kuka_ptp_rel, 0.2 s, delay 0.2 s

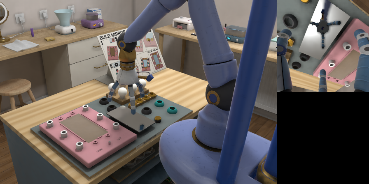R joints 8 22 17 118 -9 43 -75, 423 39 121, -2 -1 -100, 1 100 -1, 142, tips 0 -82 147, 71 41 147, -71 41 147. Torso joints 572. Base. Camera -315 753 696, 61 -64 -46, -72 -69 1

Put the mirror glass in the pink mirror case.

PTP_REL {A1 -0.60, A2 1.98, A3 -0.55, A4 0.51, A5 -0.97, A6 -2.63, A7 0.52}
